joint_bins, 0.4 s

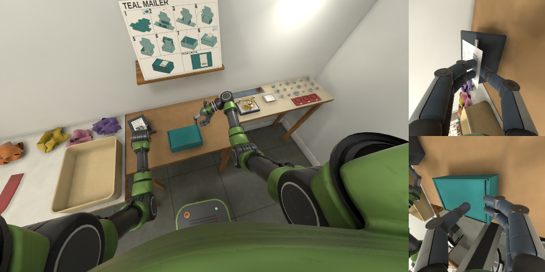R joints 3 29 67 71 -100 93, 626 -79 134, -4 50 -87, 8 -86 -50, 23, tips 0 -20 145, 12 19 146, -12 19 147. L joints 3 9 87 -8 -72 20, 682 309 79, 84 34 -42, -39 -16 -91, 0, tips 0 9 146, 12 -8 147, -12 -8 147. Torso joints 661. Base. Camera 101 -13 851, 51 -10 -86, -19 -98 0

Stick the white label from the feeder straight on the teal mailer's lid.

128 128 129 128 128 128 45 128 128 128 128 128 128 128 128 128 127 124 135 128 125 129 0 128 122 124 128 133 126 128 134 126 128 128 128 128
